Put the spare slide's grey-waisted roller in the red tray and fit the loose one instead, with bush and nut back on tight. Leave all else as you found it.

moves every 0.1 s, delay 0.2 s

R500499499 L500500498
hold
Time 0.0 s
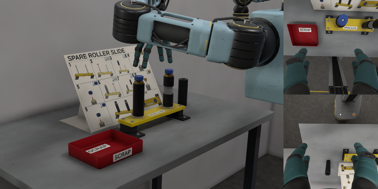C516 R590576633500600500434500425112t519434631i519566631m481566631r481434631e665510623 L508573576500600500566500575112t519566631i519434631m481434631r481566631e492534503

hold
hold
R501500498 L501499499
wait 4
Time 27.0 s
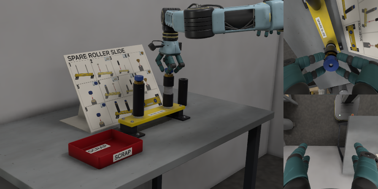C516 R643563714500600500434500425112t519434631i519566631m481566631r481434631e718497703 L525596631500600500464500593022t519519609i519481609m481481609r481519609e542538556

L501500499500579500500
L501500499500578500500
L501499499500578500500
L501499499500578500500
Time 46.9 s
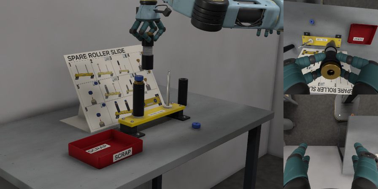C516 R643563713500600500434500425112t519434631i519566631m481566631r481434631e718497704 L500562592501600501437501422019t519518608i519482608m481482608r481518608e547529536

L469537449
L472545454
L475551458
L476553460
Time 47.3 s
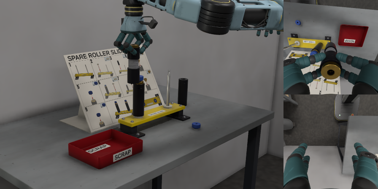C516 R643563713500600500434500425112t519434631i519566631m481566631r481434631e718497704 L490571577501600501438501422019t519518608i519482608m481482608r481518608e549531531

L477554461
L477553462
L479549465
L483542470
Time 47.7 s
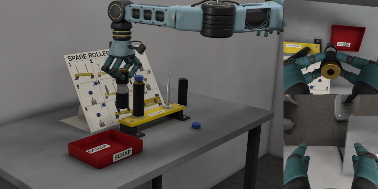C516 R642563713500600500434500425112t519434631i519566631m481566631r481434631e718497704 L482589563501600501438501422019t519518608i519482608m481483608r481518608e550534529

L488529479
L494516489
hold
hold
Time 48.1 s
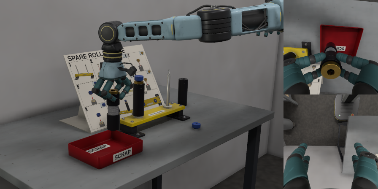C516 R642563713500600500434500425112t519434631i519566631m481566631r481434631e718497704 L476603553501600501438501422019t519518608i519482608m481483608r481518608e549538532

hold
hold
hold
hold
L502497501
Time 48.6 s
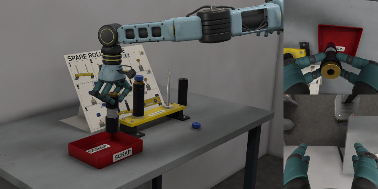C516 R642563713500600500434500425112t519434631i519566631m481566631r481434631e718497704 L475604553500600500438500422019t519518608i519482608m481483608r481518608e549538532

L503497502
hold
hold
hold
hold
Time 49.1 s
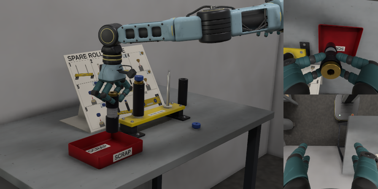C516 R642563713500600500434500425112t519434631i519566631m481566631r481434631e718497704 L476604554500600500438500422019t519518608i519482608m481483608r481518608e549538532

L501508499
L502518499e496503506
L502529499
L502533499
L502530499
